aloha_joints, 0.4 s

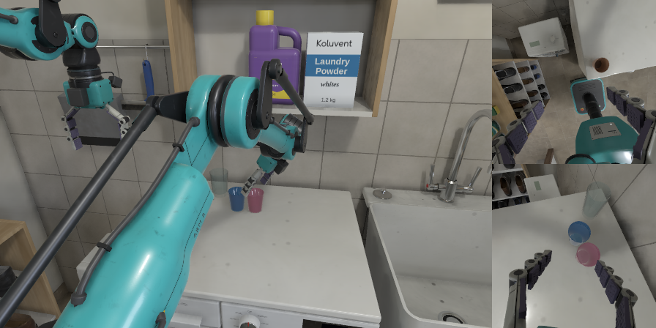R joints 12 63 118 28 81 -74, 787 -218 124, 26 42 -87, 86 -50 1, 87. L joints -8 13 105 0 90 8, 521 106 341, 0 0 -100, 0 -100 0, 116. Torso joints 241. Camera -77 -346 620, 89 16 -43, 17 -98 -1
[-0.146, 0.219, 1.831, -0.001, 1.570, 0.145, 1.00, 0.211, 1.091, 2.053, 0.494, 1.405, -1.300, 0.75, 0.241]

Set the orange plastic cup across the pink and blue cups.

[-0.146, 0.220, 1.830, -0.001, 1.569, 0.145, 1.00, 0.137, 0.817, 2.300, 0.451, 1.394, -1.227, 0.85, 0.241]
